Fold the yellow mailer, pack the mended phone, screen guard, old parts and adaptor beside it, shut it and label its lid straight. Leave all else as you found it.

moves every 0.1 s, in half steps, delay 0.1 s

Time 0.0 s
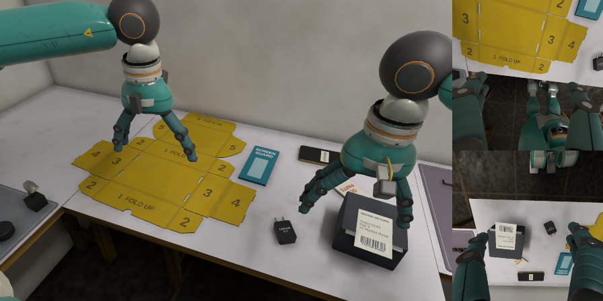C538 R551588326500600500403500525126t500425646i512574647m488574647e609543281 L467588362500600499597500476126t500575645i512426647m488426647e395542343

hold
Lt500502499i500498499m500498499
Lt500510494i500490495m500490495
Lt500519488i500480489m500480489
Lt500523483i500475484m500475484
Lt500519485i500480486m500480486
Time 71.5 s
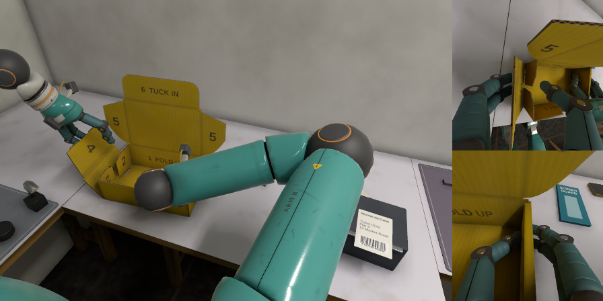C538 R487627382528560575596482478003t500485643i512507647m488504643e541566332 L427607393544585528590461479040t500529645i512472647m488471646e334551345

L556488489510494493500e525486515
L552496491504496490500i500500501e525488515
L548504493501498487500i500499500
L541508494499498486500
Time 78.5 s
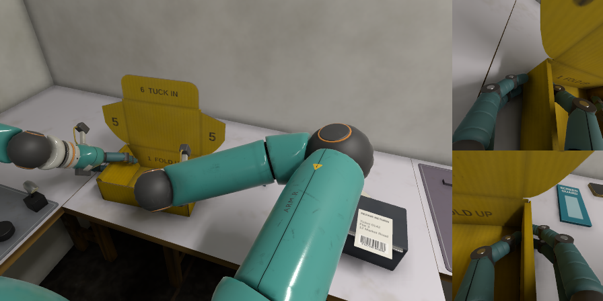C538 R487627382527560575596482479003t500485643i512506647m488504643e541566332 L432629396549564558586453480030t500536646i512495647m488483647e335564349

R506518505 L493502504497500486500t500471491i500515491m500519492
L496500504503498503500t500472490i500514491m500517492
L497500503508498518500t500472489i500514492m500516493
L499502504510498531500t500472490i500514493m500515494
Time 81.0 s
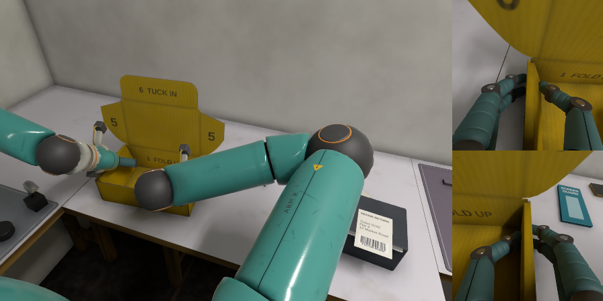C538 R487627382527560575596482479003t500484643i512506647m488504643e541566332 L433627395521568570597492479015t500525644i512494647m488492645e350559357

L499502499484504458500i500517492
L500500497484504458500t500479492i500517493m500516493
L503498497486504462500t500482492m500517492
L503498497489504471500i500514494m500518492
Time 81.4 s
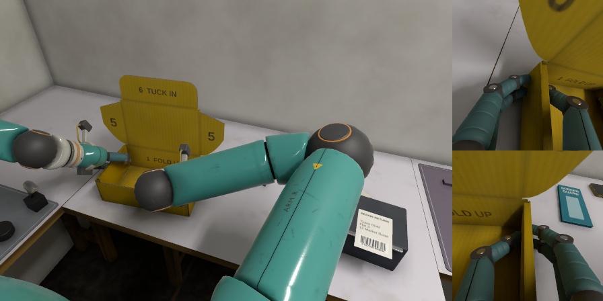C538 R487627382527560575596482480003t500484643i512506646m488504643e541566332 L432627395541567562591462481006t500519643i512499645m488493644e337563351

L506498497494502480500t500480491i500512494m500519491
Lt500479490i500511495
hold
hold
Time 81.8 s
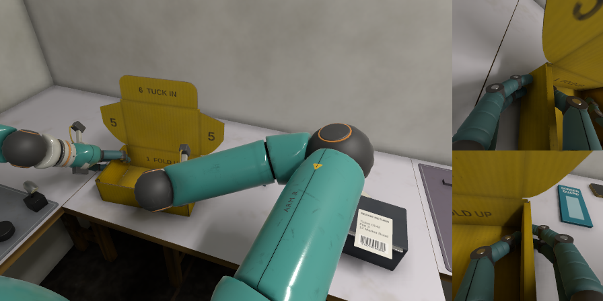C538 R487627382527560575596482480003t500484643i512506646m488504643e541566332 L432627395547565560587454482007t500520644i512500645m488492645e335564350

L507498498498502493500
L507498498498502490500
L503498500497502486500i500509495
L500500500497502483500
L496500502495500485500t500478489i500508496m500518492
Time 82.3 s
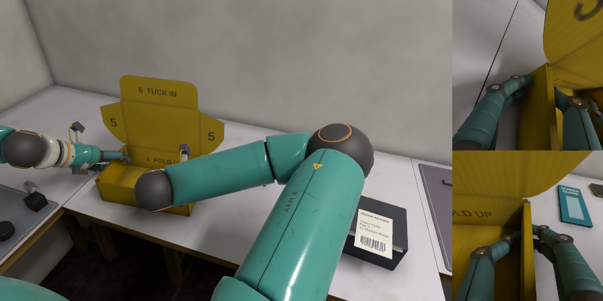C538 R487627382527560575596482480003t500484643i512506646m488504643e541566332 L432627395549564560586452482008t500521644i512500645m488492645e334565349

L496500502498500490500
L499500501503500506500i500507498e506490503
L499498501509498522500t500476488m500520490e526482516
L500498500512498531500
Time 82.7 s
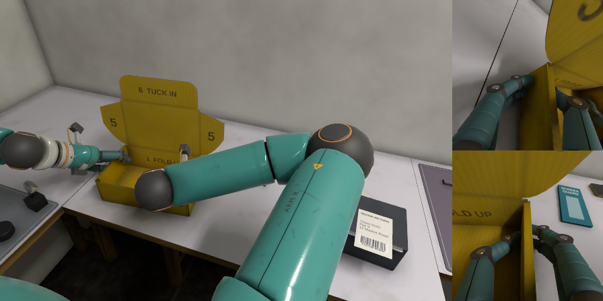C538 R487627382527560575596482480003t500484643i512506646m488504643e541566332 L431628395548564560586453481008t500521644i512501645m488493644e334565349

L501500501513498534500
L501502501514496535500i500507496m500516492
L503504500514496535500e558486529
L503508500517498535500t500480491i500507497m500512494
